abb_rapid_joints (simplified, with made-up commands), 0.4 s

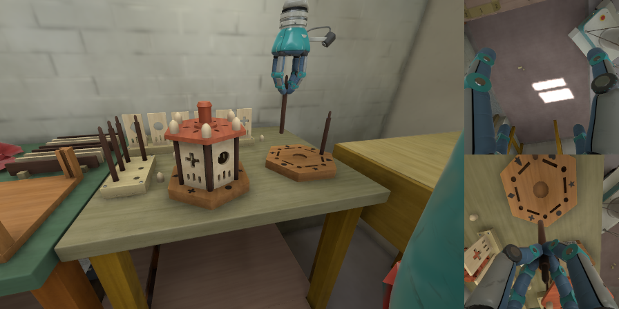R joints 64 101 -59 103 104 -89 -71, 388 -521 217, -1 0 -100, -1 100 0, 6, tips 0 -6 122, 9 0 123, 0 13 123, -9 0 123. L joints 82 87 -54 97 106 -109 122, 421 419 339, 0 1 -100, 0 -100 -1, 126, tips 0 73 123, 73 0 123, 0 -73 123, -73 0 123. Torso joints 429. Base. Head -45 24. Camera 142 -75 258, 64 -65 -42, -71 -70 -1
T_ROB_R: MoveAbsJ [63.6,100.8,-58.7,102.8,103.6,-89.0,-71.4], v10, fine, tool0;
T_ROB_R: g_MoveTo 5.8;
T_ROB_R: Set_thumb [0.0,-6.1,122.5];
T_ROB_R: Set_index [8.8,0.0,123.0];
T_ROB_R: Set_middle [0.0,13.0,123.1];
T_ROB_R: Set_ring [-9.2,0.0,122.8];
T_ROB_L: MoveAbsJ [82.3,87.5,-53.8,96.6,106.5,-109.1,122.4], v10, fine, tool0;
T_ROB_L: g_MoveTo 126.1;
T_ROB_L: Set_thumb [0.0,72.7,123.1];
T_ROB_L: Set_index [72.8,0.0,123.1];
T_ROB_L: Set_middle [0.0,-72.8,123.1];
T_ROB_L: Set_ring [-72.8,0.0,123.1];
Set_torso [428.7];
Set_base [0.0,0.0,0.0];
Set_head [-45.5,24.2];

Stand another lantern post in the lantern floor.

T_ROB_R: MoveAbsJ [56.3,121.5,-62.0,117.0,111.0,-77.2,-76.1], v300, fine, tool0;
T_ROB_R: g_MoveTo 0.0;
T_ROB_R: Set_thumb [0.0,8.9,112.5];
T_ROB_R: Set_index [-16.2,2.0,104.9];
T_ROB_R: Set_middle [0.0,-13.7,105.4];
T_ROB_R: Set_ring [14.9,2.0,105.8];
Set_head [-45.4,24.2];
